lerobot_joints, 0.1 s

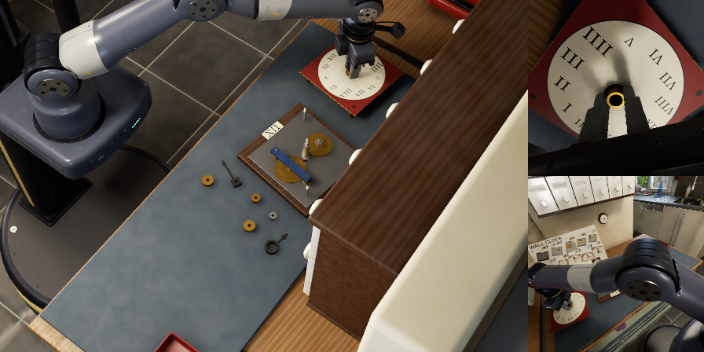R joints -44 65 33 0 82 -7, 524 452 61, 0 0 -100, 78 -62 0, 19. Torso joints 504. Base. Camera 991 -560 1478, -28 41 -87, 81 59 1
{"j1.pos": -44.2, "j2.pos": 64.8, "j3.pos": 32.9, "j4.pos": 0.0, "j5.pos": 82.0, "j6.pos": -7.2, "grip.pos": 18, "t1.pos": 503.6, "forward.pos": 0.0, "left.pos": 0.0, "turn_left.pos": 0.0}

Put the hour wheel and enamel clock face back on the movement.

{"j1.pos": -44.2, "j2.pos": 64.4, "j3.pos": 32.4, "j4.pos": 0.0, "j5.pos": 82.9, "j6.pos": -7.2, "grip.pos": 9, "t1.pos": 503.6, "forward.pos": 0.0, "left.pos": 0.0, "turn_left.pos": 0.0}
